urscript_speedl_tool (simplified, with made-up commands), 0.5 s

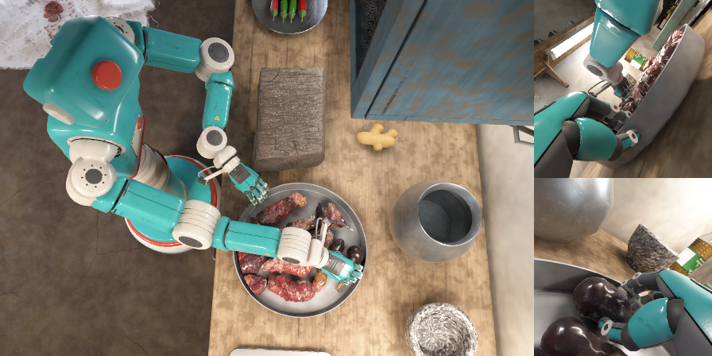R 171 934 71, 43 90 9, 76 -30 -58, 26, tips 10 15 81, 14 51 82, 3 52 82, -9 48 80, -19 49 72. L -33 937 210, 45 77 -46, -51 64 58, 0, tips 10 -26 81, 16 -37 84, 3 -36 83, -8 -39 80, -18 -40 72. Camera 1763, -1 96 27, 100 1 0

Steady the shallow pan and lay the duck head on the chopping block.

right: speedl(in_tool([0.031, 0.019, -0.079, 0.00, 0.00, 0.00]), a=5)
right: rq_move(222)
right: set_thumb([0.000, 0.005, -0.001])
right: set_index([-0.001, -0.007, 0.000])
right: set_middle([0.000, -0.006, 0.000])
right: set_ring([0.000, -0.006, 0.000])
right: set_little([0.002, -0.006, 0.000])
left: speedl(in_tool([0.000, 0.000, 0.000, 0.00, 0.00, 0.00]), a=5)
left: rq_move(255)
left: set_thumb([0.000, 0.000, 0.000])
left: set_index([0.000, 0.000, 0.000])
left: set_middle([0.000, 0.000, 0.000])
left: set_ring([0.000, 0.000, 0.000])
left: set_little([0.000, 0.000, 0.000])
